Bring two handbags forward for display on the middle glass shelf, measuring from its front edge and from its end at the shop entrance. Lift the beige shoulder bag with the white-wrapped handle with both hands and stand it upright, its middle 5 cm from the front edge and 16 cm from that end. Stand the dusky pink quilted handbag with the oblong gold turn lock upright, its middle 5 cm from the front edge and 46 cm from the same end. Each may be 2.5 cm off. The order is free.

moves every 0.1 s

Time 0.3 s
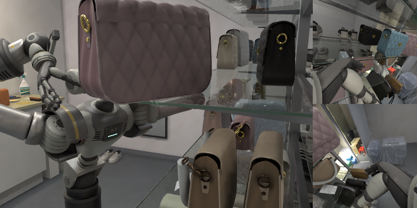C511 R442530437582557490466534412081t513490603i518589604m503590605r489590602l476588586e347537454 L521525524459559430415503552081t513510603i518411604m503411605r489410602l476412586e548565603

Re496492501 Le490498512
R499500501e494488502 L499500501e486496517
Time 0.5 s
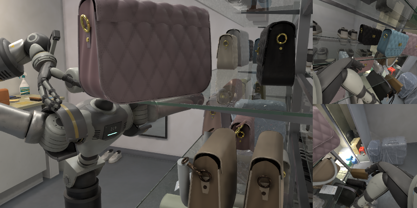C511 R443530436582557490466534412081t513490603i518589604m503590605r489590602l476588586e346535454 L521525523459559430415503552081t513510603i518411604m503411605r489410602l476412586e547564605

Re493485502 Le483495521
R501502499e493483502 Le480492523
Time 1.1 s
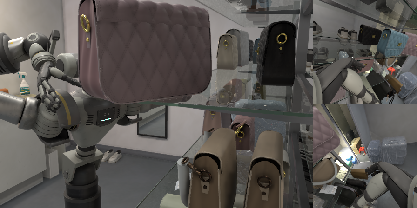C511 R442530437582557490466534412081t513490603i518589604m503590605r489590602l476588586e341525456 L521525524459559430415503552081t513510603i518411604m503411605r489410602l476412586e533558620

R500500500e496488501 Le485488515
Re497492501 Le490491510
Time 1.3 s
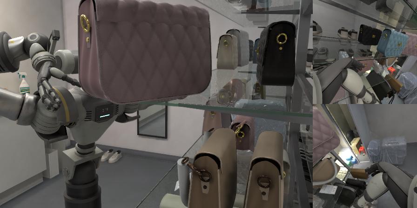C511 R442530437581557490466534412081t513490603i518589604m503590605r489590602l476588586e340522456 L521525524459559430415503552081t513510603i518411604m503411605r489410602l476412586e530555623

hold
hold
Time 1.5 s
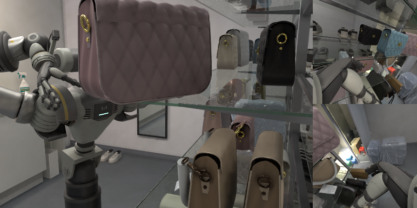C511 R442530437581557490466534412081t513490603i518589604m503590605r489590602l476588586e340521456 L521525524459559430415503552081t513510603i518411604m503411605r489410602l476412586e529554624

hold
L499498501
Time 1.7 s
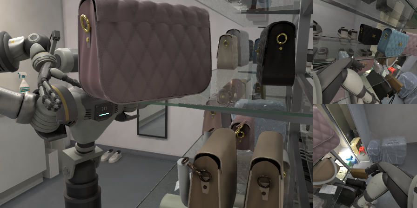C511 R443531436581557490466534413081t513490603i518589604m503590605r489590602l476588586e340521456 L521525523459559430415502552081t513510603i518411604m503411605r489410602l476412586e529554624

hold
hold
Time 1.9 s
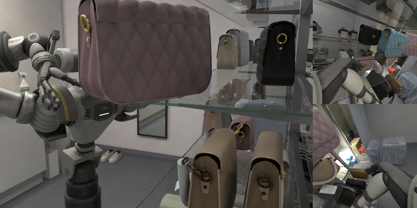C511 R442530437581557490466534412081t513490603i518589604m503590605r489590602l476588586e340521456 L521524524459559430415503552081t513510603i518411604m503411605r489410602l476412586e529554624

R499497500e498496503 L501501499e497498503
R498493501e496490508 Le492493508
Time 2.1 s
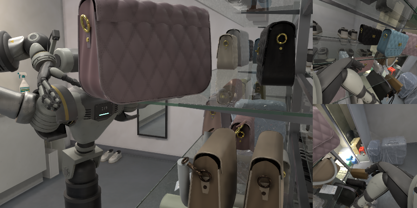C511 R442530436581557490466534413081t513490603i518589604m503590605r489590602l476588586e339520456 L521525523459559430415502552081t513510603i518411604m503411605r489410602l476412586e529554624

R497488503499500499500e495483511 L500501501e486487513
R498486503e494477511 L500501501e482483516
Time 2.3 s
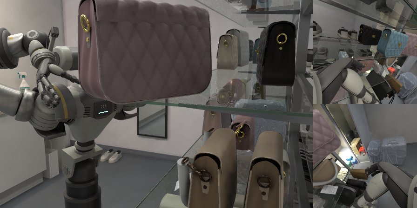C511 R442527437582557490466534412081t513490603i518589604m503590605r489590602l476588586e338517459 L521525524459559430415503552081t513510603i518411604m503411605r489410602l476412586e526552627

R499484501e495472511 Le481479517
R500483499e496469510 Le481477517
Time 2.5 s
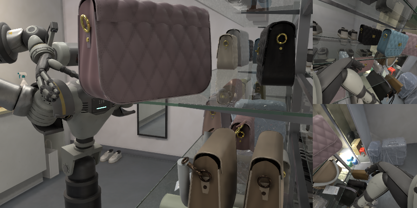C511 R441525437582556490466533412081t513490603i518589604m503590605r489590602l476588586e337511461 L521525524459559430415503552081t513510603i518411604m503411605r489410602l476412586e522547631

R500482499e497469509 L500501500e482477515
R501483500e498471507 L500500500e485479512
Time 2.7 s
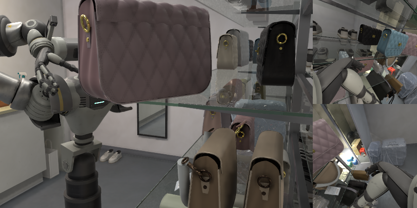C511 R441519437582556490466534412081t513490603i518589604m503590605r489590602l476588586e336504463 L521525524459559430415503552081t513510603i518411604m503411605r489410602l476412586e518542634

R502486499e500474505 L500500500e489482509
R502490498e500479503 L500499500e492486507
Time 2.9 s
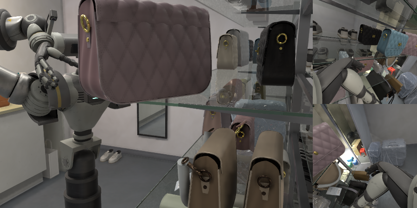C511 R442516437582556490466534412081t513490603i518589604m503590605r489590602l476588586e336498465 L521525524459559430415503552081t513510603i518411604m503411605r489410602l476412586e515538636

R502493498501500501500e501486502 Le495491504
R501497499e502492501
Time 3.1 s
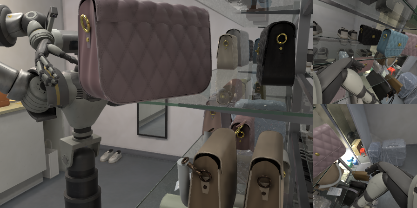C511 R442515437582557490466534412081t513490603i518589604m503590605r489590602l476588586e337495465 L521524524459559430415503552081t513510603i518411604m503411605r489410602l476412586e514536637

R501500499
hold
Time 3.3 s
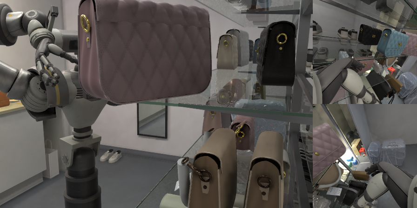C511 R442515437581557490465534413081t513490603i518589604m503590605r489590602l476588586e337494465 L521525524459559430415503552081t513510603i518411604m503411605r489410602l476412586e514535638

hold
hold
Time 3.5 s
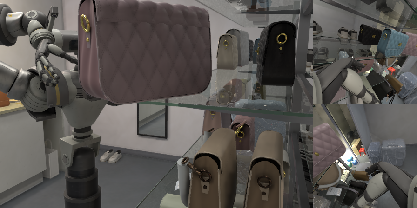C511 R442515436581557490465534413081t513490603i518589604m503590605r489590602l476588586e337494465 L521525524459559430415503552081t513510603i518411604m503411605r489410602l476412586e514536638

R505503494499498498500 L496502491500498501500
R510507486498495496500 L492506480499496502500e527520475
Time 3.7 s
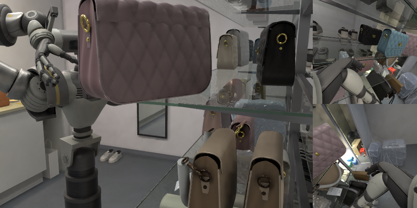C511 R443515436582556491467534412081t513490603i518589604m503590605r489590602l476588586e337495464 L520525523460559430414502551081t513510603i518411604m503411605r489410602l476412586e516538635

R517513476498493494500 L488509467498494503500
R521516471498491492500 L485511458497491504500
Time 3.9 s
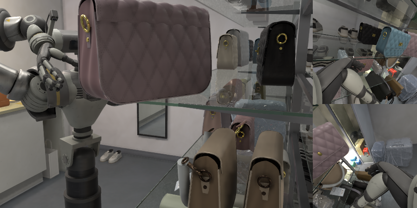C511 R445517433584554493471534410081t513490603i518589604m503590605r489590602l476588586e338498459 L519526518461557428413501548081t513510603i518411604m503411605r489410602l476412586e524543627

R522518469497490492500 L485512453497489504500
R522519469497489492500 L488511451496488503500
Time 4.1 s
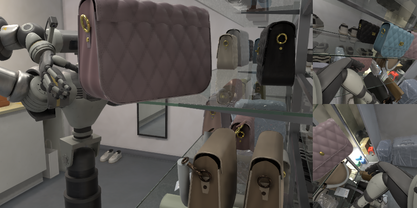C511 R452522425588548500482533407081t513490603i518589604m503590605r489590602l476588586e339504452 L515530505466554423408499540081t513510603i518411604m503410605r489410602l476412586e533549611

R522519469497489491500 L490512451495488503500
R521518469497490491500 L490514452494487502500
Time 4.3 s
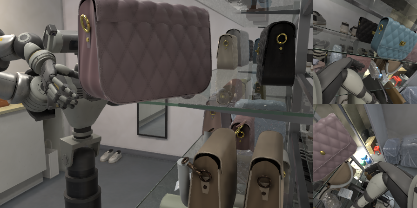C511 R457526418591542507492532406081t513490603i518589604m503590605r489590602l476588586e341512445 L513532495472551419405498532081t513510603i518411604m503410605r489410602l476412586e538552595

R521517470497490492500 L492514452494486501500
R521518471497490492500 L494513451493485501500
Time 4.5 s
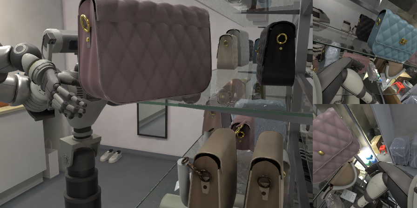C511 R460528413592538511499531405081t513490603i518589604m503590605r489590602l476588586e343519439 L511535487478548415403498525081t513510603i518411604m503410605r489410602l476412586e540555579

R521518471496491491500 L497514451493485501500
R520518471496491491500 L498514451493485501500
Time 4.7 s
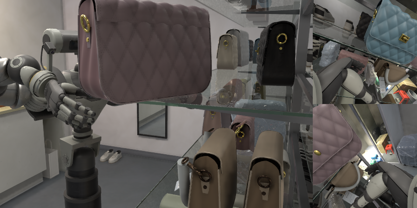C511 R466533405593531519511527404081t513490603i518589604m503590605r489590602l476588586e346528435 L511538473489542410401498511081t513510603i518411604m503410605r489410602l476412586e539558565

R519517472497492492500 L499514453492486500500e491497452
R518517473498492493500 L498514454492487500500e495468462
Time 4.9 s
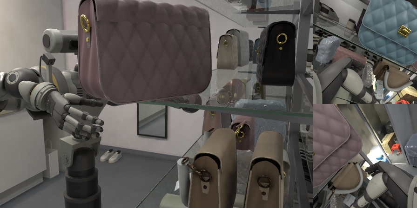C511 R470537399593526525518524405081t513490603i518589604m503590605r489590602l476588586e351540430 L510541462499537407400498500081t513510603i518411604m503410605r489410602l476412586e537558554

R519517473497492492500 L499514454492487500500e495443463
R521518473496492491500 L500514453491486500500e487440457
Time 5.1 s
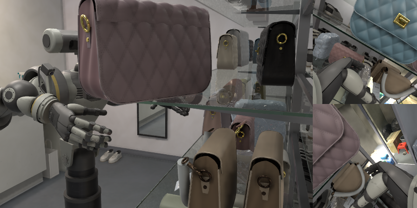C511 R474540393593521530526521406081t513490603i518589604m503590605r489590602l476588586e357553427 L510544452508531405400498491081t513510603i518411604m503410605r489410602l476412586e536546546

R522520472496492491500 L500516452491486501500e477455452
R522521470496492491500 L499516451491487501500e470474450
